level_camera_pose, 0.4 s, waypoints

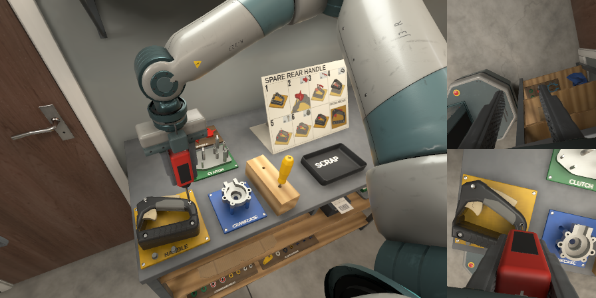R -98 403 321, 1 100 0, 89 -1 45, 42. L -455 433 139, 0 100 0, -26 0 97, 51. Base. Head -24 44. Camera 596, 0 70 72, 100 0 0
R475601330501600500589499545042 L386608285500600500474500597051 B500500500 E500500

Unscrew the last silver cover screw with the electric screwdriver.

R477595331501600500589500545032 L391608287500600500494500600051
